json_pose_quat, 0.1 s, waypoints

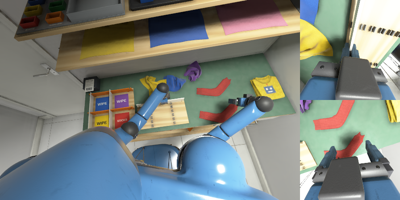R 384 -621 184, 42 -7 -91, -17 -98 0, 94. L 496 -158 64, 0 0 -100, -100 0 0, 10. Base. Camera 111 -122 1044, 39 6 -92, -10 -99 -11
{"right": {"position": [0.384, -0.621, 0.184], "rotation": [0.019, 0.972, -0.085, 0.217], "gripper": 0.094}, "left": {"position": [0.496, -0.158, 0.064], "rotation": [0.000, 0.708, -0.706, 0.002], "gripper": 0.010}, "base": [0.000, 0.000, 0.000]}

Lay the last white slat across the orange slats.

{"right": {"position": [0.383, -0.621, 0.184], "rotation": [0.016, 0.973, -0.082, 0.216]}, "left": {"position": [0.497, -0.148, 0.103], "rotation": [0.000, 0.708, -0.706, 0.001], "gripper": 0.000}}
